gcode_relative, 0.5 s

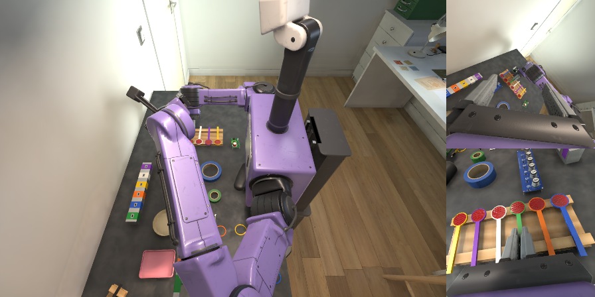R 419 -347 35, -4 72 -69, 100 4 0, 9. L 378 27 516, 33 -81 -49, -74 -54 39, 94. Base. Camera 194 474 915, 3 -62 -78, -100 -6 0

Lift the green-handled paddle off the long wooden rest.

T1 G91 G1 X0.7 Y7.5 Z32.6 A0.8 B0.5 C0.3 S0.0
